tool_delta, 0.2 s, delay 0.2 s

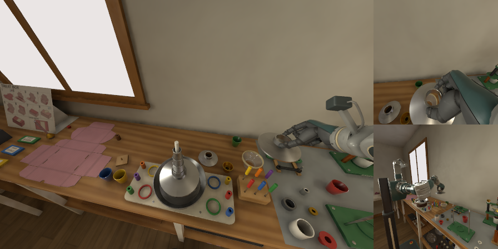R 330 316 285, -42 85 32, 61 0 80, 29, tips 15 15 124, 15 74 125, 6 45 63, -10 42 56, -22 42 51. Base. Camera 607, 0 66 75, 100 0 0

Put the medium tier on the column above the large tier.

R572438506519501470485t502523496i503478495m500500500r500500500l501500500
